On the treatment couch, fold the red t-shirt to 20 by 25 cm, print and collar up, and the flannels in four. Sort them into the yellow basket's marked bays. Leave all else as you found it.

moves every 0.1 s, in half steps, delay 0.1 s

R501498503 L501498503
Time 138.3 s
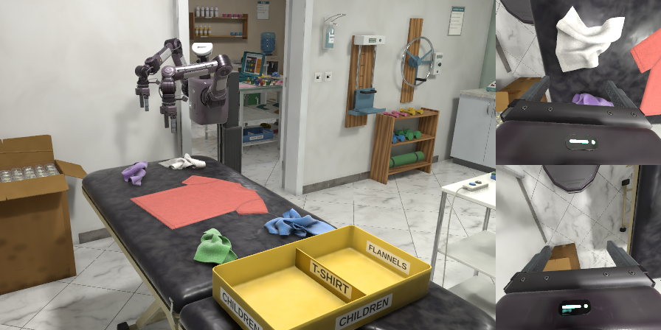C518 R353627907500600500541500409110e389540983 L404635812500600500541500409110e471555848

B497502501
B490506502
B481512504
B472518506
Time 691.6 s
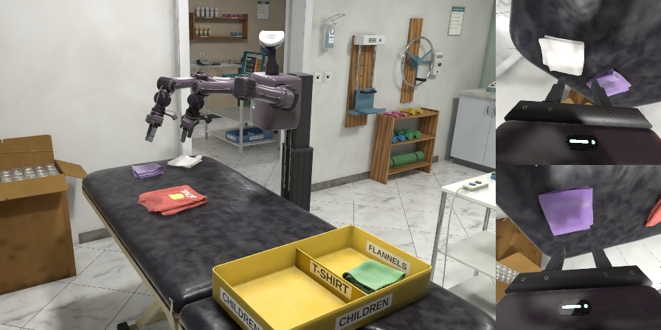C518 R380643788469590470542485410050e438579872 L425643798473592528459515410051e499568726

B503473498
B503477498
B503481498
B502484499
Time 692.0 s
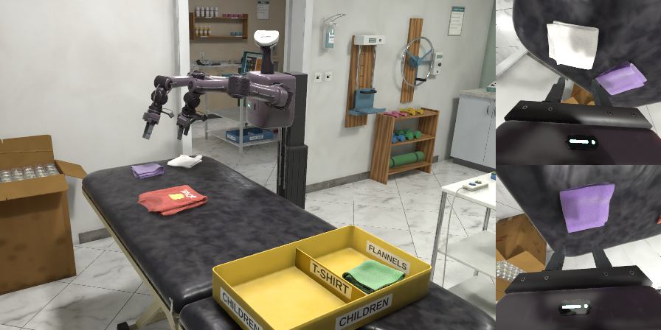C518 R374643800469590470541485410050e433579884 L419643809473592528458515410051e493568738

B501488500
B501491500
B500495499
hold
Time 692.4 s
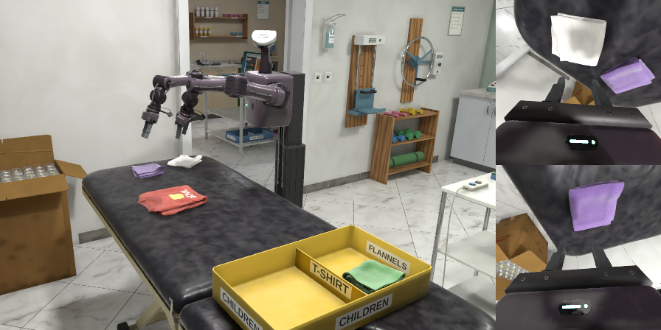C518 R372643805469590471541485410050e430579889 L417643814473592528458515410051e490568743

hold
hold
hold
hold
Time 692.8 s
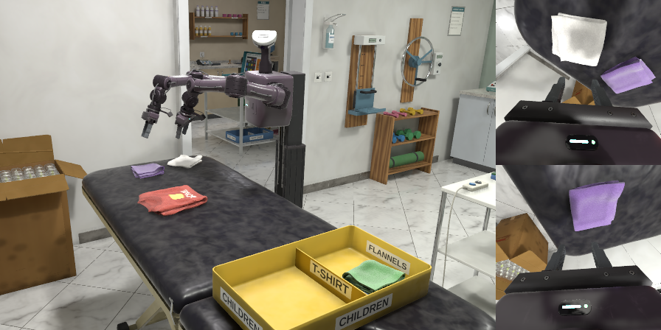C518 R372643805469590471541485410050e430579890 L417643813473592528458515411051e490568743

hold
R502512494 L502514494500498500500
R501530487 L502530486500496500500
R500548480 L499548478500494500500
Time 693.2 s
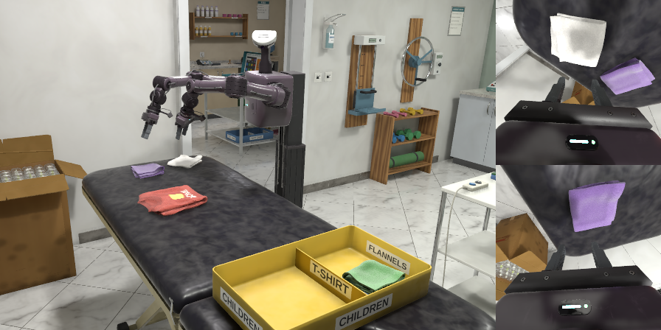C518 R372645804469590471541485410050e430580889 L417645813473592528459515410051e490568743

R499558478500498500500 L498558475499494502500
R498562480 L501562478499496502500
R500562485 L501564483502496501500e498530495
R501562492 L502564490
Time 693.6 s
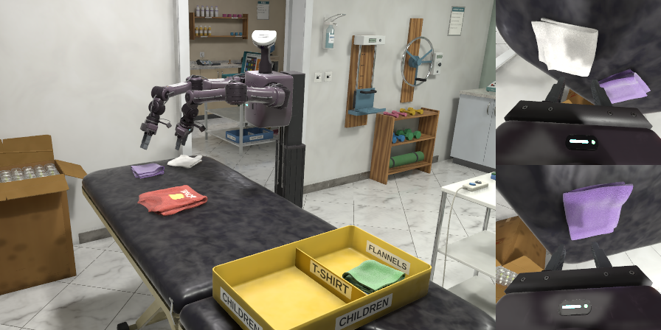C518 R371658799469591471542485410050e431586883 L417658808471592527462515409051e490575741

R502562496 L502564494
R502564501 L503564499
R504562502 L502562501
R503550503 L501550503
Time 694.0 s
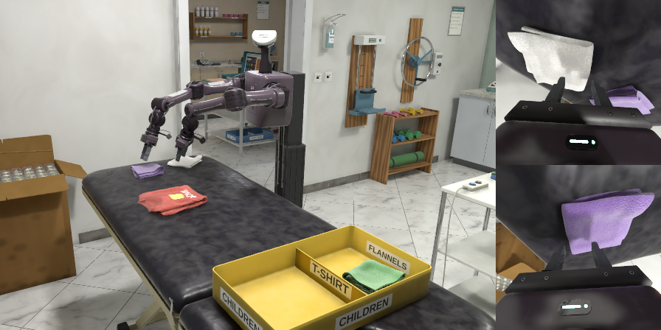C518 R371673798469591471542485410050e432593880 L417673806471592527463515408051e489582740

R503534503 L502534501
R503516503 L502516501
hold
hold
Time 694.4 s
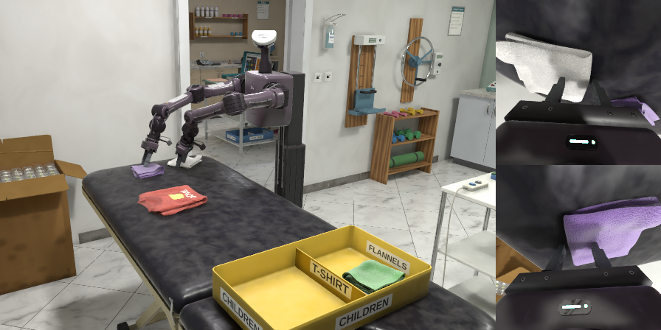C518 R371679798469590470542485410050e433598879 L416679806471592527463515408051e488587741

hold
L502498501
R504500502 L502500501
R504502502 L502502501
R504504502
R504504502
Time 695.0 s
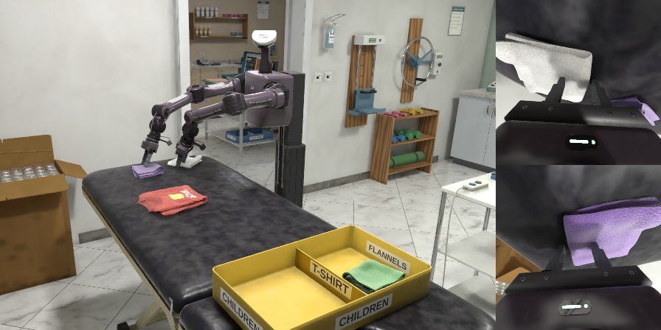C518 R371679798469590470542485410050e433598879 L416679806471592527463515408051e488587741

L502502501
R503502503
R503504503 L502502501
hold
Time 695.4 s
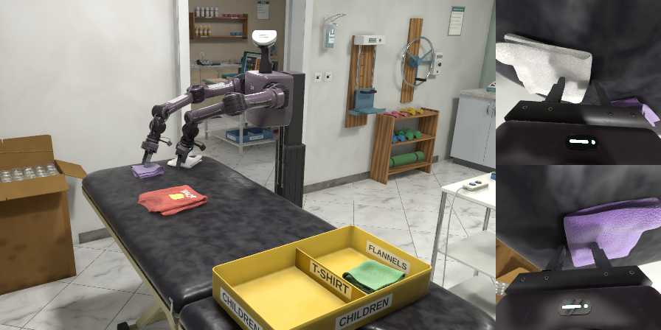C518 R371680798469590470542485410050e433598879 L416680806471592527463515408051e488587741

hold
hold
R504502502500500500492 L502500501498498499492
hold
L502500501499500502500
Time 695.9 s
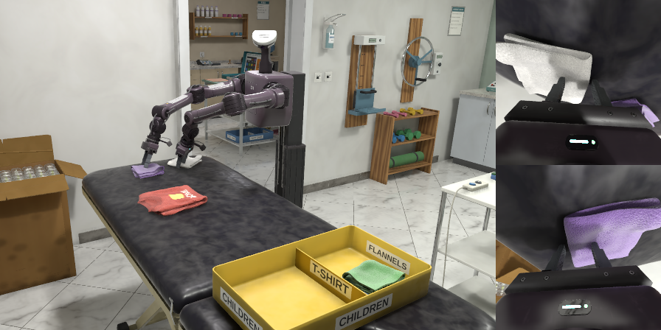C518 R371680798469590470542484411050e433599879 L417680806471592527464515408051e488587741

hold
hold
R502502505502500501500 L500502500
R502504505
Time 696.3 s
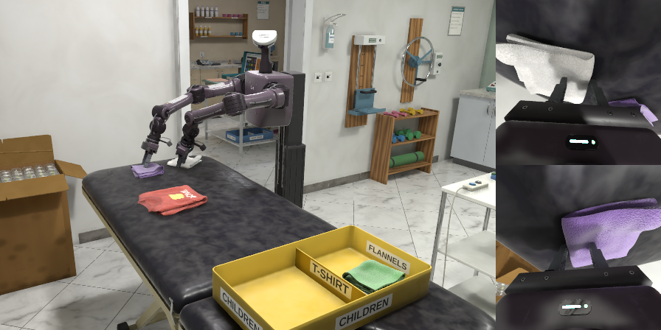C518 R371680797469590470542484411043e433599879 L417680806470592527463515408043e488587741

L502502501
L502504501
hold
hold
R502506505
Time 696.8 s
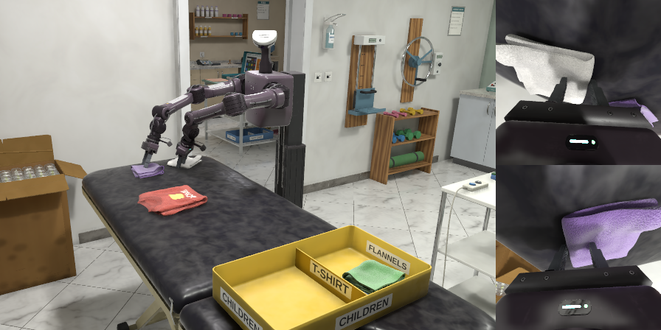C518 R371680797469590470542484411043e433599879 L417680806470592527463515408043e488588741

L502504501
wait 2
L502506501
R503504503503500499493 L501506503498500499493
R504506500 L502504505
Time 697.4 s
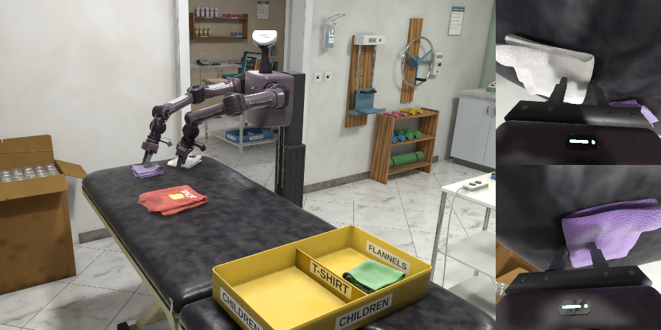C518 R371680797469590470542484411043e433599879 L417681806470592527463515408043e488588741

R505506498502500501490 L505504509500500500490
R507504494500500500490 L504504511500500500490
R505506498502500501490 L505504509498500499490
R506506496 L507506509498500499490
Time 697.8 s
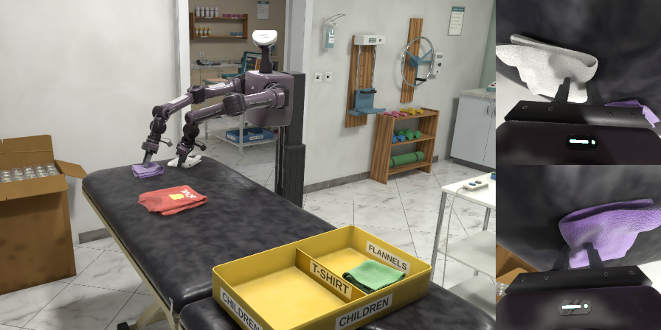C518 R372680796469590469542484411027e433599878 L417680808470592527464515408026e488588742

R505508498503500499490 L507506509498500499490
R506506496501500498490 L507506509500502500490
R509508495501500498491 L508506512501502498491
R509506493500500500491 L509506515499500497492
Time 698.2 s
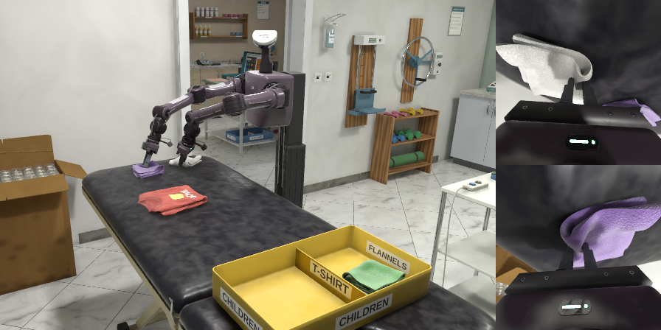C518 R372680795469590470542485411014e434599876 L417680809470592527463515408013e488588742

R509506493502500501493 L507508514498500499494
R508508497503500499493 L505508509500500500494
R506508501501500498494 L505506504501500498495
R504508502 L506508502501502498495
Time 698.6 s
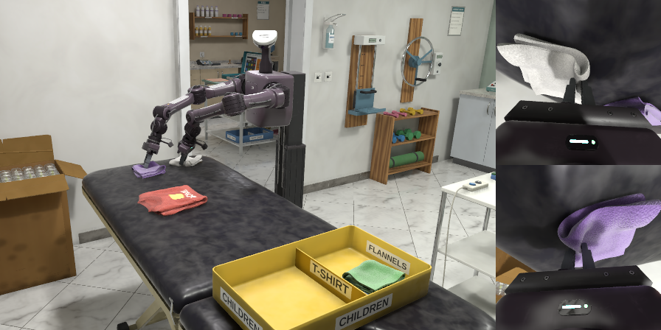C518 R373680793468590470542485410012e434599875 L418680811470592526464515408010e487588742

L504508502501502498495
hold
hold
L504510502498500499500
hold
